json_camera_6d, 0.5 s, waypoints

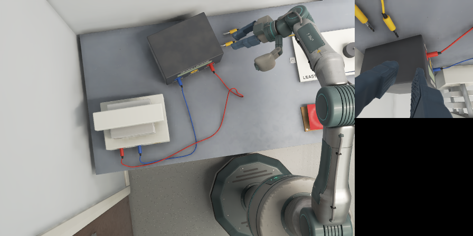R 217 -274 1320, -75 18 64, -9 92 -37, 25. Base. Camera 2311, -1 -11 -99
{"arm": {"position": [0.217, -0.274, 1.320], "rotation": [0.660, 0.336, 0.672, -0.091, 0.924, -0.372], "gripper": 0.025}, "base": [0.000, 0.000, 0.000]}

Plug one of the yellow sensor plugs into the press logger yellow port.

{"arm": {"position": [0.246, -0.313, 1.375], "rotation": [0.666, 0.078, 0.742, 0.212, 0.934, -0.289], "gripper": 0.025}, "base": [0.000, 0.000, 0.000]}
